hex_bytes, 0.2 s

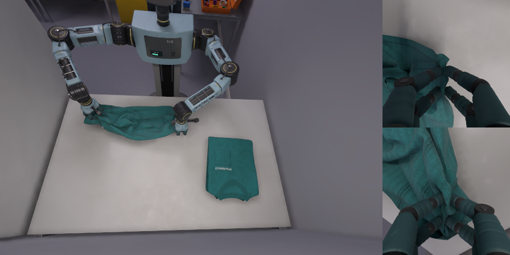R -450 955 515, 0 100 0, -62 0 -79, 0, tips 19 -8 131, 19 8 132, -19 6 126, -19 -11 127. L 26 958 436, 0 100 0, 14 0 -99, 0, tips 19 4 131, 19 -12 131, -19 -13 131, -19 3 132. Base. Camera 1056, 8 90 43, 100 -9 0

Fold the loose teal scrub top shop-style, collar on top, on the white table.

7DF8666EC80480C698FFF8008008008008008008008008008008008008267B46F47FA7FF850FFF800800800800800800800800800800800800800800800
